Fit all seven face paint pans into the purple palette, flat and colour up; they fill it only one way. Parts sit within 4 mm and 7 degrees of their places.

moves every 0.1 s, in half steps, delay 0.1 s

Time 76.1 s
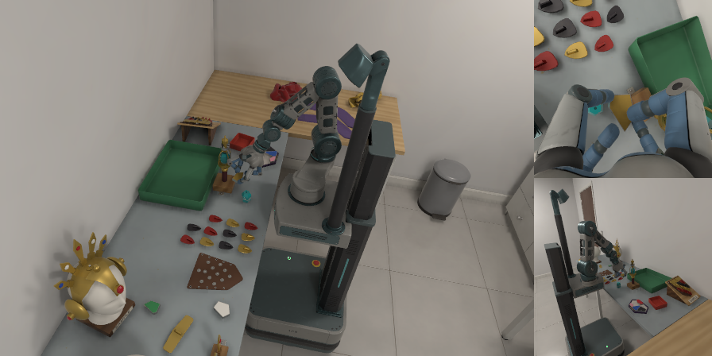C541 R489784576454588490480500598049t500467658i521500625m500535658r479500625e566672583

R545512620502494499500e516518520
R544512621502494499500
R542514621500494500500
R540516622500494500500
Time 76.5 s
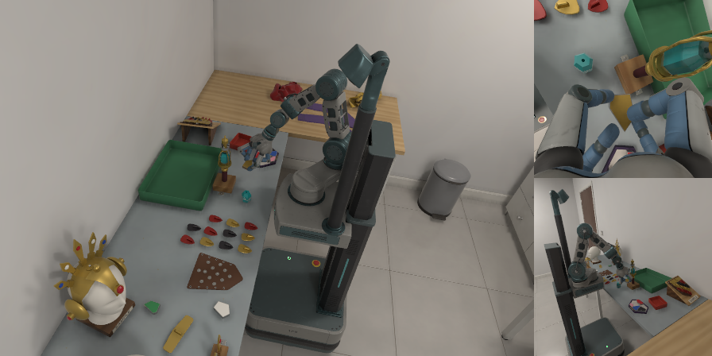C541 R498786601455588488475500597049t500467658i521500625m500535658r479500625e570675587

R539520620500494500500
R537522618500494500500
R535526619502494499500
R532528618502494499500
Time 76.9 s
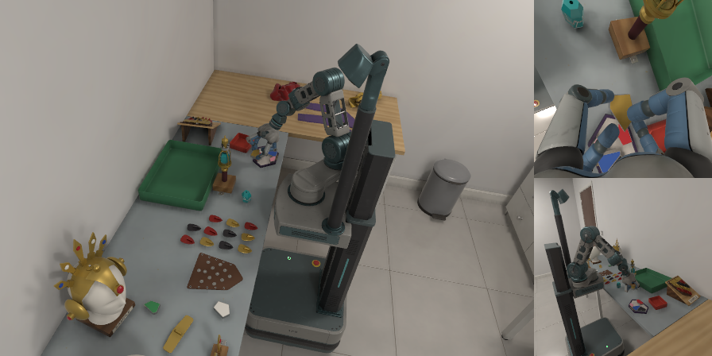C541 R507790626455588485471501596049t500467658i521500625m500535658r479500625e570681602

R528532611501494502500
R523536602501496502500e503554574
R518540584502496499500e500554563
R513540565
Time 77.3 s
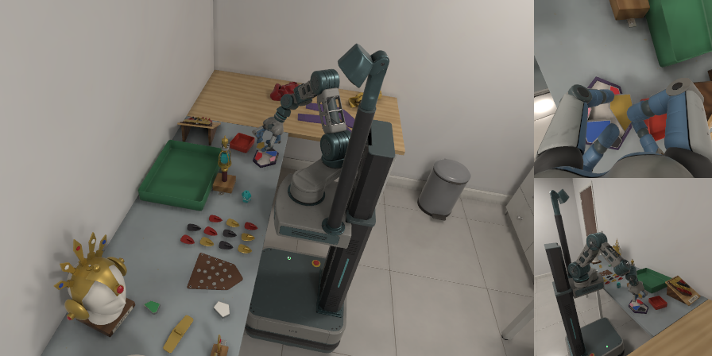C541 R513797650455588483466501594049t500467658i521500625m500535658r479500625e570690619

R507540544502498499500
R503536526
R501522510
hold
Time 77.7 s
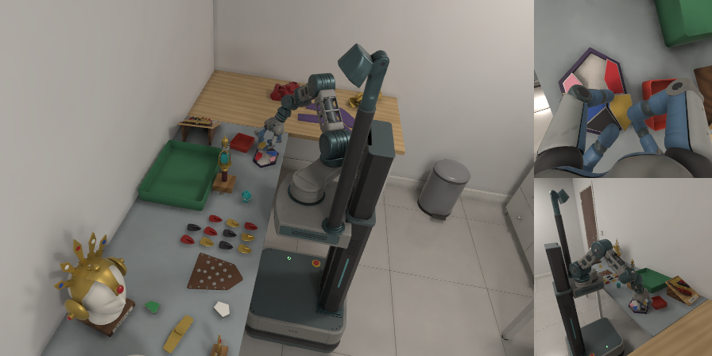C541 R515805660456588483464500593049t500467658i521500625m500535658r479500625e569699629

R500500500500500500500
R500500500
hold
hold
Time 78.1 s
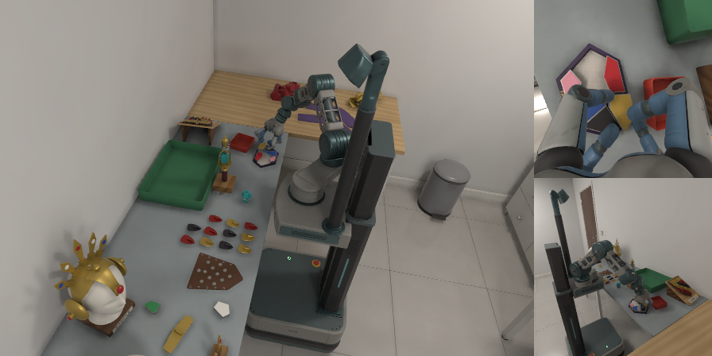C541 R515806660456588483464500593049t500467658i521500625m500535658r479500625e569700629

hold
R499504498502498499500
R499508498
R499512498
R500512500
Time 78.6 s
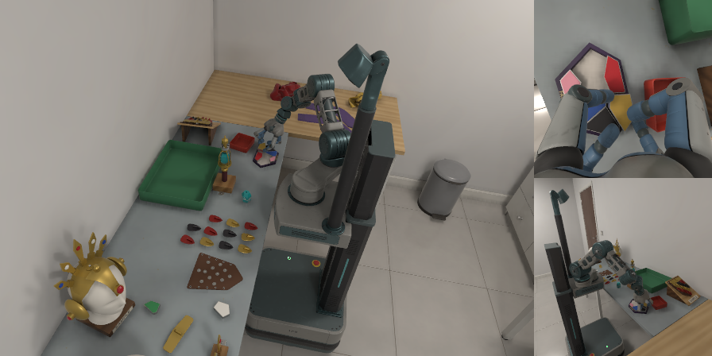C541 R514807660456588483463500593049t500467658i521500625m500535658r479500625e568700629

R500508500
hold
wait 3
Rt500496500m500511500
Rt500494500
